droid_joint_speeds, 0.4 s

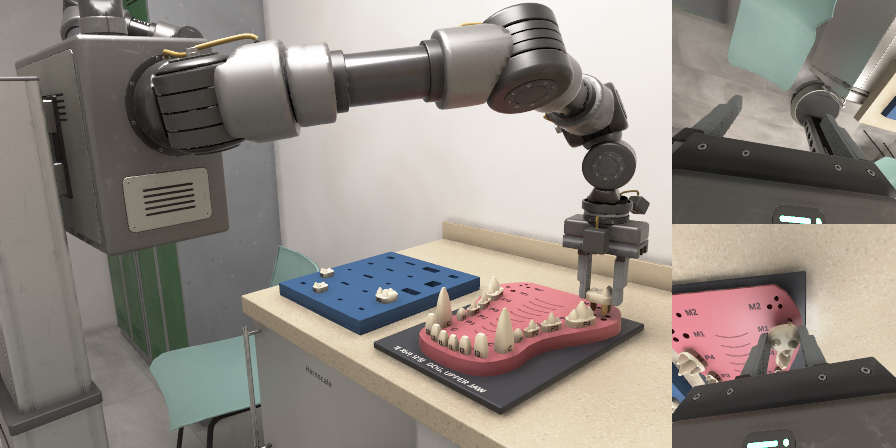R joints 100 42 -128 60 -66 22 -73, 597 -510 75, 0 0 -100, 6 -100 0, 39. L joints -23 130 19 118 -63 28 140, 414 457 268, 0 0 -100, 0 -100 0, 110. Torso joints 811. Base. Camera -233 -853 400, 62 75 -23, 76 -65 -5

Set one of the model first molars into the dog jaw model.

[-0.05, -0.01, 0.01, -0.01, 0.04, -0.01, 0.01, 0.74, 0.00, 0.00, 0.00, 0.00, 0.00, 0.00, 0.00, 0.00, 0.000, 0.000, 0.000, 0.000]
